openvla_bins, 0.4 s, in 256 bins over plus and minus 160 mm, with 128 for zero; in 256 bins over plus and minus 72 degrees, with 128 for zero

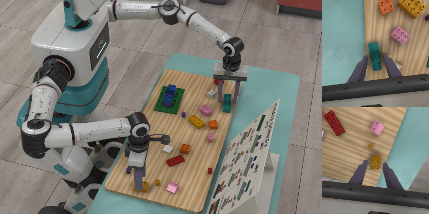R -69 248 1677, 0 75 66, -14 65 -74, 49. L 270 -30 2014, 0 75 66, -99 -9 11, 49. Base. Camera 1348, 0 -75 -66

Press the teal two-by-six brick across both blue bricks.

128 128 128 128 128 128 99 128 132 132 128 128 128 99 128 128 128
